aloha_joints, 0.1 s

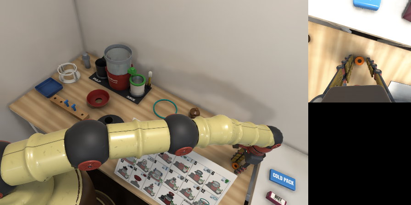R joints 55 77 9 30 0 65 26, 517 -682 23, 0 1 -100, -99 -17 0, 46. Torso joints 252. Base. Camera 8 -369 904, 61 17 -78, 37 -92 9
[0.954, 1.344, 0.152, 0.523, 0.005, 1.128, 0.447, 0.35, 0.252, 0.000, 0.000, 0.000]

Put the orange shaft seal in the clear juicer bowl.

[0.953, 1.346, 0.155, 0.523, 0.005, 1.120, 0.448, 0.35, 0.252, 0.000, 0.000, 0.000]
